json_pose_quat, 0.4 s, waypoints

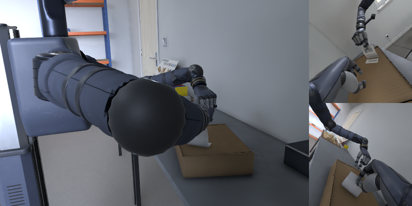R 462 -114 144, 30 49 -82, 43 69 58, 0, tips 17 42 123, 17 53 124, 7 45 63, -10 43 56, -22 42 51. L 548 13 133, -4 -28 -96, 12 95 -29, 10, tips 15 -29 124, 15 -65 125, 7 -43 74, -10 -40 66, -21 -39 59. Base. Camera 136 -804 433, 25 94 -25, 96 -27 -4
{"right": {"position": [0.462, -0.114, 0.144], "rotation": [0.082, 0.261, 0.916, 0.292], "gripper": 0.000, "thumb": [0.017, 0.042, 0.123], "index": [0.017, 0.053, 0.124], "middle": [0.007, 0.045, 0.063], "ring": [-0.010, 0.043, 0.056], "little": [-0.022, 0.042, 0.051]}, "left": {"position": [0.548, 0.013, 0.133], "rotation": [0.013, -0.061, -0.988, 0.143], "gripper": 0.010, "thumb": [0.015, -0.029, 0.124], "index": [0.015, -0.065, 0.125], "middle": [0.007, -0.043, 0.074], "ring": [-0.010, -0.040, 0.066], "little": [-0.021, -0.039, 0.059]}, "base": [0.000, 0.000, 0.000]}

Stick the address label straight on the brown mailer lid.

{"right": {"position": [0.462, -0.113, 0.144], "thumb": [0.018, 0.051, 0.120], "index": [0.019, 0.044, 0.120], "middle": [0.007, 0.044, 0.063], "little": [-0.021, 0.041, 0.051]}, "left": {"position": [0.527, -0.016, 0.110], "rotation": [0.017, -0.081, -0.976, 0.200], "gripper": 0.000, "thumb": [0.015, -0.036, 0.125], "index": [0.016, -0.058, 0.126], "middle": [0.006, -0.043, 0.074], "ring": [-0.010, -0.040, 0.067], "little": [-0.021, -0.039, 0.060]}}
